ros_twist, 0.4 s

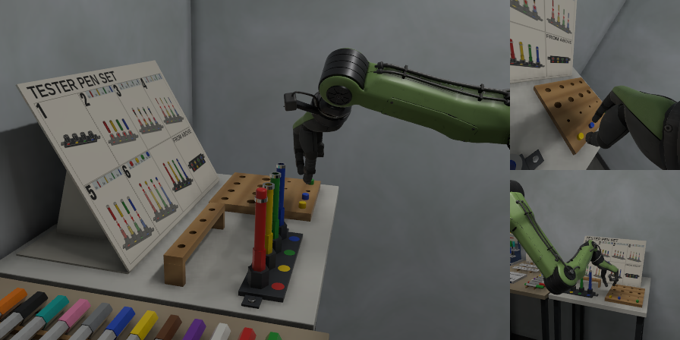R 450 -431 940, 3 -6 -100, 51 -86 7, 12, tips 15 28 125, 15 65 125, 7 43 74, -10 40 66. Camera 269 366 1208, 31 -90 -31, -94 -34 3

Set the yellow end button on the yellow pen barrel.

twist: {linear: {x: 0.001, y: -0.006, z: -0.113}, angular: {x: 0.03, y: 0.04, z: 0.17}}
gripper: {position: 0.012}
thumb: {thumb_x: 0.000, thumb_y: 0.000, thumb_z: 0.000}
index: {index_x: 0.000, index_y: 0.000, index_z: 0.000}
middle: {middle_x: 0.000, middle_y: 0.000, middle_z: 0.000}
ring: {ring_x: 0.000, ring_y: 0.000, ring_z: 0.000}
